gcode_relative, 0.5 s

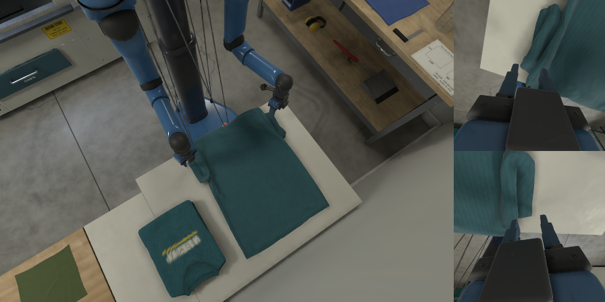R 380 -246 98, 6 -2 -100, 25 -97 3, 43. L 385 256 100, 6 -2 -100, 24 -97 4, 42. Base. Camera 742 -258 1243, -25 16 -95, 53 85 0

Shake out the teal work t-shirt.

T1 G91 G1 X26.4 Y-13.3 Z-20.6 A1.1 B3.2 C-13.7 S42.5
T2 G91 G1 X27.1 Y10.3 Z-21.0 A1.3 B3.3 C-13.8 S42.4
